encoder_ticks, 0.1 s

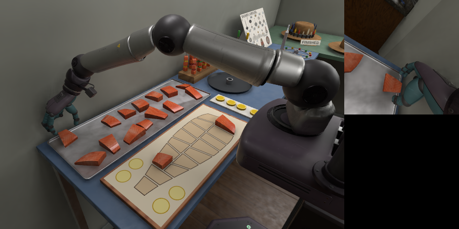R joints -23 77 -13 38 -126 -51 91, 714 328 64, 11 -2 -99, 18 98 0, 63, tips 15 8 125, 24 85 126, 6 86 125, -9 40 66, -22 39 59. Torso joints 779. Base. Camera 21 580 571, 51 -64 -57, -77 -63 2
1783,2920,1905,2481,613,1470,3086,63,15,8,125,24,85,126,6,86,125,-9,40,66,-22,39,59,779,0,0,2048

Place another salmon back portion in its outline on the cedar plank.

1783,2934,1904,2464,614,1475,3088,63,15,8,125,24,85,126,6,86,125,-9,40,66,-21,39,59,779,0,0,2048
